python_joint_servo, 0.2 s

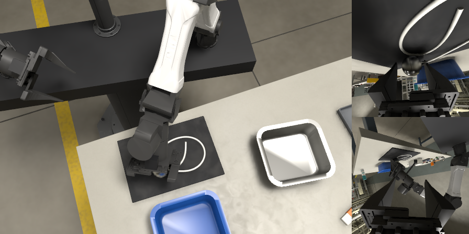R joints 32 -53 157 14 62 7, 217 -103 159, 42 82 -40, -76 55 33, 75. L joints 31 21 116 6 100 8, 445 93 25, 59 -16 -79, 32 94 5, 69. Camera 636 123 871, -37 4 -93, 17 99 -2
right.servo_j([0.552, -0.932, 2.738, 0.239, 1.075, 0.129])
right.gripper.move(0.075)
left.servo_j([0.545, 0.375, 2.021, 0.106, 1.739, 0.142])
left.gripper.move(0.069)

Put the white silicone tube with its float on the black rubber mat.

left.servo_j([0.545, 0.342, 2.021, 0.136, 1.728, 0.140])
